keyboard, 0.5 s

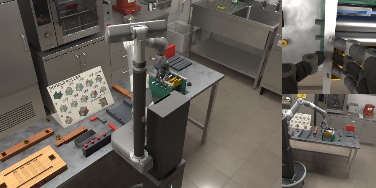R 155 1091 1699, 5 100 4, 72 -7 69, 12, tips 0 -20 175, 30 16 178, 0 15 178, -30 15 178. Base. Camera 2115, 0 59 81, 100 -1 0

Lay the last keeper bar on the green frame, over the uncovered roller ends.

> f12 w1 x11
